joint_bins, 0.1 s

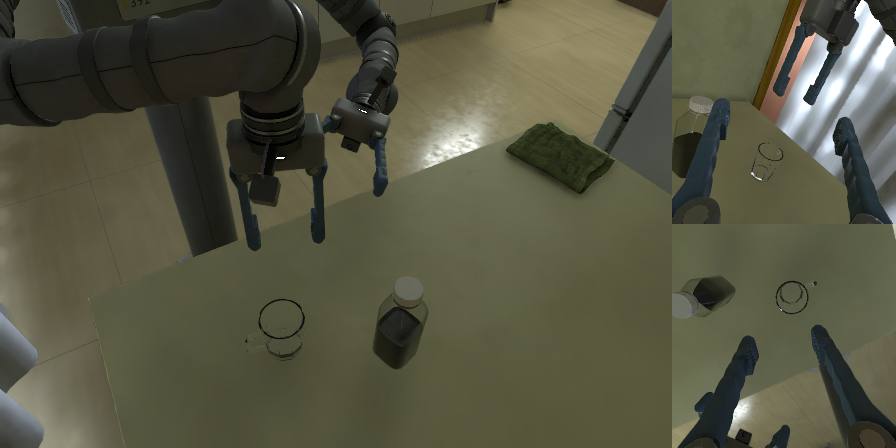R joints 86 20 -75 72 -142 126 36, 625 -97 263, 1 1 -100, -48 -88 -1, 66. L joints 21 41 -41 114 -85 10 -40, 557 42 252, 60 -80 7, -79 -57 23, 124. Camera 973 -298 703, -53 43 -73, 61 79 2

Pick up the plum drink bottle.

128 127 128 127 127 128 129 135 144 132 98 126 162 90 121 214
